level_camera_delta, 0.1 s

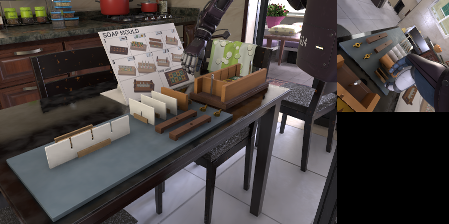R 97 273 965, -6 99 10, -60 4 -80, 26, tips 13 20 104, 17 58 106, 3 59 105, -11 59 102, -23 61 92. Base. Camera 1166, 0 42 91, 100 1 0

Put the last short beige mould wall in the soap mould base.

R454504482500503503500t500500500i500500500m500500500r500500500l500500500 B500500500
